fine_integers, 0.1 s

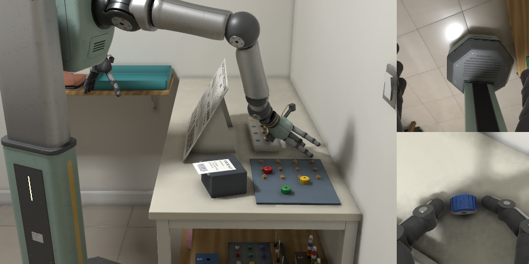R 455 -664 21, 59 -41 -69, -53 -85 5, 40, tips 0 -29 145, 23 102 129, 0 28 147, -23 102 129. L 454 170 112, 0 0 -100, 0 -100 0, 126, tips 0 76 145, 23 -74 147, 0 -74 147, -23 -74 147. Base. Camera -1171 -1075 721, 83 41 -37, 44 -90 -1
45547,-66438,2055,25807,-7018,10702,3950,0,-2932,14504,2303,10195,12938,0,2788,14664,-2303,10245,12927,45362,17050,11194,-31405,-9,33,12610,0,7575,14485,2303,-7409,14653,0,-7409,14653,-2303,-7409,14653,0,0,0

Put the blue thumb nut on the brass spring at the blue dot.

45593,-66555,2127,26882,-7339,9032,3950,0,-3004,14495,2303,10208,12924,0,2719,14689,-2303,10219,12960,45382,17049,11183,-31414,-7,39,12610,0,7575,14485,2303,-7409,14653,0,-7409,14653,-2303,-7409,14653,-14,-6,0
